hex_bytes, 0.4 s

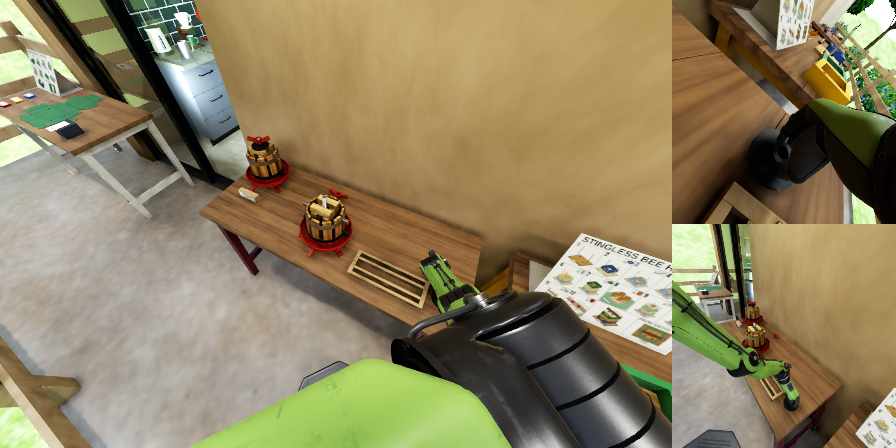R 428 880 308, -1 100 -7, 93 -2 -36, 28, tips 14 27 124, 24 70 125, 6 70 125, -10 41 59. Base. Head -23 53. Camera 902, 0 79 61, 100 0 0

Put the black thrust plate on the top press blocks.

7F28016EA78282B807DD580080080080080080080080080080080A7EC800800800800800
